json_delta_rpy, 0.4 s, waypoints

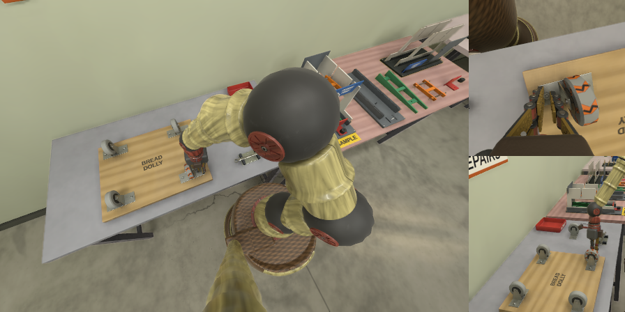R 348 258 51, 0 8 -100, 8 99 8, 12. Camera 33 177 800, 41 -13 -91, -29 -96 0

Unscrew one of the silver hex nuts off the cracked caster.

{"arm": {"position": {"x": 0.3, "y": -0.9, "z": -0.6}, "rotation": {"roll": 0.3, "pitch": -0.6, "yaw": 4.0}, "grip": 0.21}}
